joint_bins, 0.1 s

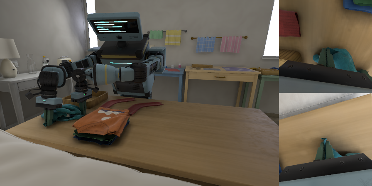R joints 113 11 -73 48 65 -83 35, 723 -137 16, 21 0 -98, 0 -100 0, 6. L joints 116 -2 -86 66 80 -90 -28, 561 -61 15, 2 -1 -100, 100 -8 2, 2. Torso joints 297. Base. Camera 1242 486 354, -92 -30 -27, -31 95 0

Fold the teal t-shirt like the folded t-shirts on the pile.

130 130 129 133 128 125 129 11 130 129 129 131 128 126 130 6 128 128 128 128
